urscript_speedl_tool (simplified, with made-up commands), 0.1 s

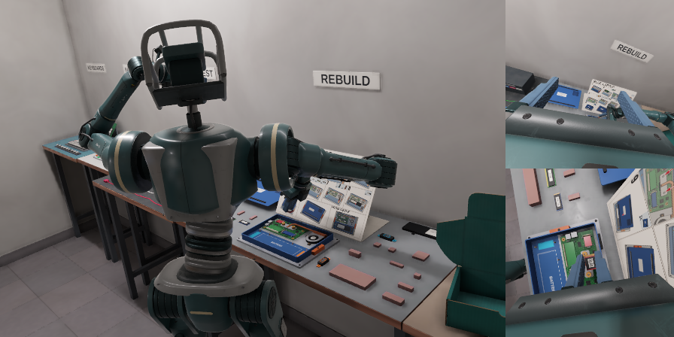R 56 719 1508, -34 88 34, 73 1 68, 19. L -234 228 1564, 70 37 61, 68 -11 -72, 110. Base. Camera 811, -4 34 94, 99 11 0

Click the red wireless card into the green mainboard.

right: speedl(in_tool([0.063, -0.023, 0.162, 0.00, 0.00, 0.00]), a=5)
right: rq_move(233)
left: speedl(in_tool([0.000, 0.000, 0.000, 0.00, 0.00, 0.00]), a=5)
left: rq_move(0)
set_base([0.000, 0.000, 0.00])
